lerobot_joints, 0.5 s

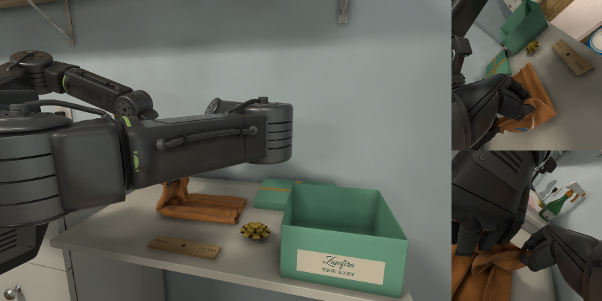R joints 91 30 -90 80 124 -57 -48, 546 -11 96, -4 15 -99, 3 99 15, 2, tips 14 35 102, 17 49 104, 3 51 105, -10 47 103, -23 48 91. L joints 116 21 -113 109 98 -44 18, 448 -35 95, -2 16 -99, -40 90 15, 1, tips 13 -35 103, 17 -49 104, 3 -48 104, -10 -45 103, -24 -46 92. Torso joints 573. Base. Camera -58 -512 326, 84 50 -22, 50 -86 -2
{"right_j1.pos": 90.7, "right_j2.pos": 30.0, "right_j3.pos": -90.4, "right_j4.pos": 80.3, "right_j5.pos": 124.2, "right_j6.pos": -57.1, "right_j7.pos": -47.8, "right_grip.pos": 3, "right_thumb_x.pos": 13.9, "right_thumb_y.pos": 35.0, "right_thumb_z.pos": 102.0, "right_index_x.pos": 17.5, "right_index_y.pos": 49.2, "right_index_z.pos": 104.3, "right_middle_x.pos": 3.1, "right_middle_y.pos": 50.6, "right_middle_z.pos": 104.5, "right_ring_x.pos": -10.3, "right_ring_y.pos": 46.6, "right_ring_z.pos": 102.7, "right_little_x.pos": -23.1, "right_little_y.pos": 47.8, "right_little_z.pos": 91.3, "left_j1.pos": 116.2, "left_j2.pos": 21.4, "left_j3.pos": -113.5, "left_j4.pos": 108.7, "left_j5.pos": 98.3, "left_j6.pos": -44.0, "left_j7.pos": 18.1, "left_grip.pos": 1, "left_thumb_x.pos": 12.8, "left_thumb_y.pos": -34.7, "left_thumb_z.pos": 102.6, "left_index_x.pos": 17.3, "left_index_y.pos": -48.8, "left_index_z.pos": 104.4, "left_middle_x.pos": 3.1, "left_middle_y.pos": -48.0, "left_middle_z.pos": 104.3, "left_ring_x.pos": -10.4, "left_ring_y.pos": -44.8, "left_ring_z.pos": 102.5, "left_little_x.pos": -23.7, "left_little_y.pos": -46.3, "left_little_z.pos": 91.9, "t1.pos": 573.1, "forward.pos": 0.0, "left.pos": 0.0, "turn_left.pos": 0.0}

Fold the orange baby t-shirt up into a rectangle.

{"right_j1.pos": 89.1, "right_j2.pos": 34.7, "right_j3.pos": -88.7, "right_j4.pos": 77.2, "right_j5.pos": 129.0, "right_j6.pos": -60.7, "right_j7.pos": -55.3, "right_grip.pos": 0, "right_thumb_x.pos": 14.0, "right_thumb_y.pos": 41.1, "right_thumb_z.pos": 99.8, "right_index_x.pos": 17.2, "right_index_y.pos": 43.3, "right_index_z.pos": 102.2, "right_middle_x.pos": 3.3, "right_middle_y.pos": 47.7, "right_middle_z.pos": 103.4, "right_ring_x.pos": -10.3, "right_ring_y.pos": 46.3, "right_ring_z.pos": 102.6, "right_little_x.pos": -23.0, "right_little_y.pos": 47.7, "right_little_z.pos": 91.4, "left_j1.pos": 114.8, "left_j2.pos": 10.6, "left_j3.pos": -111.7, "left_j4.pos": 97.5, "left_j5.pos": 102.2, "left_j6.pos": -48.6, "left_j7.pos": 17.1, "left_grip.pos": 0, "left_thumb_x.pos": 14.5, "left_thumb_y.pos": -43.3, "left_thumb_z.pos": 99.3, "left_index_x.pos": 17.0, "left_index_y.pos": -42.6, "left_index_z.pos": 102.2, "left_middle_x.pos": 3.3, "left_middle_y.pos": -45.7, "left_middle_z.pos": 103.4, "left_ring_x.pos": -10.4, "left_ring_y.pos": -44.5, "left_ring_z.pos": 102.5, "left_little_x.pos": -23.6, "left_little_y.pos": -46.2, "left_little_z.pos": 92.0, "t1.pos": 572.6, "forward.pos": -0.1, "left.pos": 0.0, "turn_left.pos": 0.0}
